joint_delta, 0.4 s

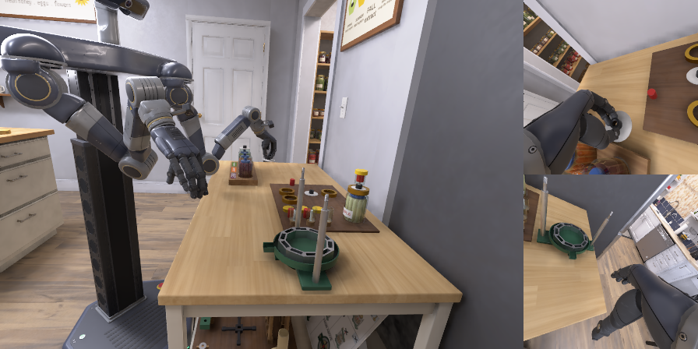R joints -62 47 50 112 -41 -98 -13, 475 -77 209, 0 0 -100, 100 0 0, 96, tips 15 -12 123, 21 106 124, 4 106 125, -13 107 122, -28 104 102. L joints 59 26 2 107 -12 -97 13, 277 597 147, 0 0 -100, -19 -98 0, 12, tips 15 -31 124, 24 -61 125, 6 -55 124, -9 -40 59, -21 -39 53. Torso joints 593. Base. Camera 927 -436 406, -53 80 -28, 82 56 5

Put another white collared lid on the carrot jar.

R500501500500500500500500 L586522533531451443514488t502486495i498511496m500506497r499499498l500499499 B500500500
